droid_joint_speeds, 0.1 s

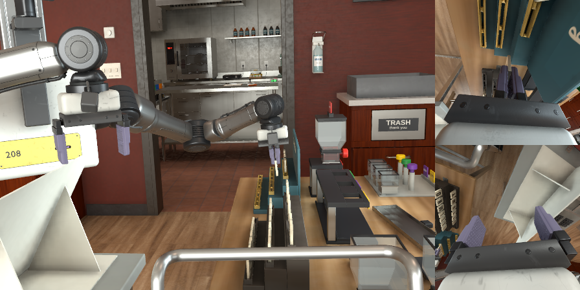R joints 103 6 -84 72 -80 101 -112, 552 45 357, 0 0 -100, 0 -100 0, 94. L joints -49 51 73 109 68 -108 -57, 169 691 177, 6 7 -100, 57 81 9, 5. Torso joints 280. Base. Camera 1329 -110 508, -87 45 -19, 46 88 -5

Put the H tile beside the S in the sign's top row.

[0.00, 0.00, 0.00, 0.00, 0.00, 0.00, 0.00, 0.00, -0.11, -0.10, 0.26, -0.39, -0.15, 0.16, -0.58, 1.00, 0.000, 0.000, 0.000, 0.00]
